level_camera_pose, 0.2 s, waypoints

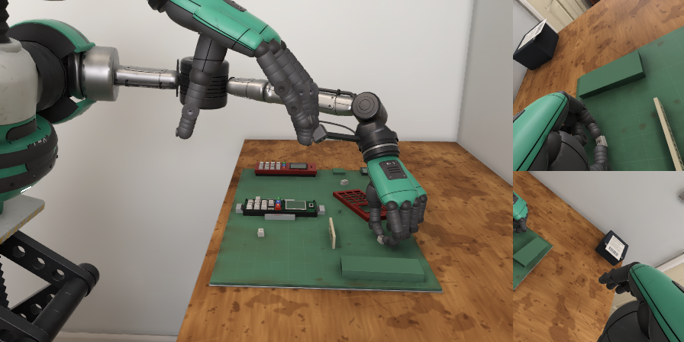R -13 110 479, 0 100 0, 100 0 -7, 96, tips 15 -12 123, 21 106 124, 4 106 125, -13 107 122, -28 104 102. L 207 359 731, 1 100 0, -27 0 96, 3, tips 18 -33 106, 19 -57 108, 6 -43 74, -10 -40 66, -22 -39 59. Base. Camera 365, 0 31 95, 100 0 0
R497528370500600500600500493096t500500500i500500500m500500500r500500500l500500500 L552590433501600500473500596003t500500500i500500500m500500500r500500500l500500500 B500500500

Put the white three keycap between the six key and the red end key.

R497527370 L552589433501600500473500596000t500497499i500503499m500500497r500500497l501500497
